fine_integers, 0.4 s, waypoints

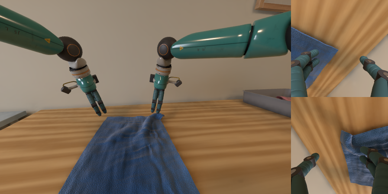R 645 -132 92, 31 6 -95, -92 29 -28, 95, tips 0 -57 146, 12 56 147, -12 55 147. L 661 134 90, 34 -16 -93, 87 43 24, 95, tips 0 57 145, 12 -56 147, -12 -55 147. Base. Head -9 17. Camera 200 -14 260, 94 -14 -30, -15 -99 0
64509,-13222,9241,-17087,22714,-2033,9518,0,-5675,14561,1151,5566,14682,-1152,5540,14666,66136,13419,8969,15001,23161,714,9512,0,5672,14546,1152,-5558,14657,-1152,-5543,14676,0,0,0,-1485,3016

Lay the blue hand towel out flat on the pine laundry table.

64597,-12875,9436,-13473,24822,-1271,9615,0,-5675,14545,1152,5556,14666,-1152,5502,14635,66472,11905,8567,11869,24996,174,9565,0,5716,14540,1151,-5609,14650,-1152,-5593,14669,2,-1,0,-1475,3030
